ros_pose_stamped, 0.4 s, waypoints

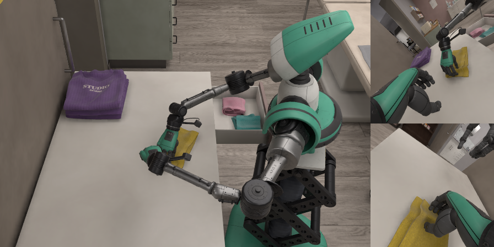R 503 127 820, 1 0 -100, 16 99 1, 32, tips 15 22 125, 21 68 126, 4 69 125, -13 67 122, -27 69 109. L 504 313 975, 11 -19 -98, -49 84 -22, 47, tips 15 -16 124, 21 -77 125, 4 -78 125, -13 -78 122, -28 -80 109. Base. Camera 134 1310 2139, 19 -72 -67, -97 -26 1
right_pose: {position: {x: 0.5035, y: 0.1272, z: 0.8202}, orientation: {x: 0.078, y: 0.997, z: 0.002, w: 0.007}}
right_gripper: {position: 0.0316}
right_thumb: {thumb_x: 0.0151, thumb_y: 0.0216, thumb_z: 0.1247}
right_index: {index_x: 0.0208, index_y: 0.0679, index_z: 0.1258}
right_middle: {middle_x: 0.0040, middle_y: 0.0685, middle_z: 0.1251}
right_ring: {ring_x: -0.0125, ring_y: 0.0672, ring_z: 0.1216}
right_little: {little_x: -0.0275, little_y: 0.0693, little_z: 0.1090}
left_pose: {position: {x: 0.5038, y: 0.3131, z: 0.9753}, orientation: {x: -0.260, y: 0.959, z: -0.105, w: 0.029}}
left_gripper: {position: 0.0466}
left_thumb: {thumb_x: 0.0150, thumb_y: -0.0158, thumb_z: 0.1243}
left_index: {index_x: 0.0213, index_y: -0.0773, index_z: 0.1254}
left_middle: {middle_x: 0.0040, middle_y: -0.0776, middle_z: 0.1252}
left_ring: {ring_x: -0.0127, ring_y: -0.0775, ring_z: 0.1217}
left_little: {little_x: -0.0280, little_y: -0.0802, little_z: 0.1091}
base: {forward: 0.0000, left: 0.0000, turn_left: 0.000}

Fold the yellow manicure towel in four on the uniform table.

right_pose: {position: {x: 0.5033, y: 0.1214, z: 0.8159}, orientation: {x: 0.078, y: 0.997, z: -0.001, w: 0.006}}
right_gripper: {position: 0.0156}
right_thumb: {thumb_x: 0.0150, thumb_y: 0.0298, thumb_z: 0.1246}
right_index: {index_x: 0.0209, index_y: 0.0574, index_z: 0.1258}
right_middle: {middle_x: 0.0041, middle_y: 0.0616, middle_z: 0.1260}
right_ring: {ring_x: -0.0125, ring_y: 0.0592, ring_z: 0.1216}
right_little: {little_x: -0.0276, little_y: 0.0611, little_z: 0.1091}
left_pose: {position: {x: 0.5042, y: 0.3132, z: 0.9751}, orientation: {x: -0.260, y: 0.959, z: -0.105, w: 0.029}}
left_gripper: {position: 0.0468}
left_thumb: {thumb_x: 0.0149, thumb_y: -0.0160, thumb_z: 0.1243}
left_index: {index_x: 0.0213, index_y: -0.0780, index_z: 0.1252}
left_middle: {middle_x: 0.0037, middle_y: -0.0777, middle_z: 0.1251}
left_ring: {ring_x: -0.0126, ring_y: -0.0776, ring_z: 0.1214}
left_little: {little_x: -0.0277, little_y: -0.0808, little_z: 0.1099}
base: {forward: 0.0001, left: 0.0000, turn_left: 0.000}
